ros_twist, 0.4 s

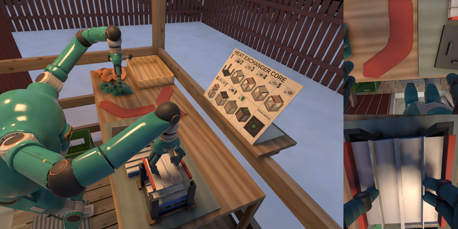R 560 -373 186, 0 0 -100, -99 -11 0, 61, tips 0 -40 145, 12 38 147, -12 38 146. L 439 207 244, 0 0 -100, 0 -100 0, 126, tips 0 75 145, 12 -74 147, -12 -74 147. Camera 436 -808 770, 23 75 -61, 96 -26 4

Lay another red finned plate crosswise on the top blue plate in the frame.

right_twist: {linear: {x: -0.003, y: -0.013, z: -0.011}, angular: {x: 0.00, y: 0.00, z: 0.00}}
right_gripper: {position: 0.046}
right_thumb: {thumb_x: 0.000, thumb_y: 0.000, thumb_z: 0.000}
right_index: {index_x: 0.000, index_y: 0.000, index_z: 0.000}
right_middle: {middle_x: 0.000, middle_y: 0.000, middle_z: 0.000}
left_twist: {linear: {x: 0.000, y: 0.000, z: 0.000}, angular: {x: 0.00, y: 0.00, z: 0.00}}
left_gripper: {position: 0.126}
left_thumb: {thumb_x: 0.000, thumb_y: 0.000, thumb_z: 0.000}
left_index: {index_x: 0.000, index_y: 0.000, index_z: 0.000}
left_middle: {middle_x: 0.000, middle_y: 0.000, middle_z: 0.000}
